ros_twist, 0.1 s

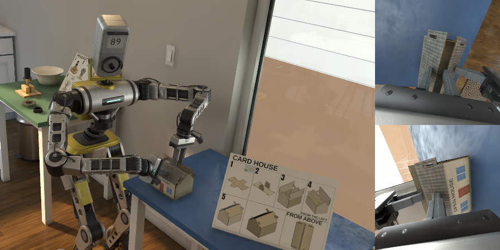R 454 44 883, -4 89 -46, 3 -46 -89, 0. L 449 114 913, 0 -16 -99, 5 -99 16, 28. Base. Camera 1525 -984 1747, -63 67 -39, 69 72 11

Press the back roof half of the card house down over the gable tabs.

right_twist: {linear: {x: 0.000, y: 0.000, z: 0.000}, angular: {x: 0.00, y: 0.00, z: 0.00}}
right_gripper: {position: 0.000}
left_twist: {linear: {x: 0.001, y: -0.022, z: -0.003}, angular: {x: -0.71, y: -0.07, z: 0.00}}
left_gripper: {position: 0.028}
cmd_vel: {linear: {x: 0.000, y: 0.000}, angular: {z: 0.00}}
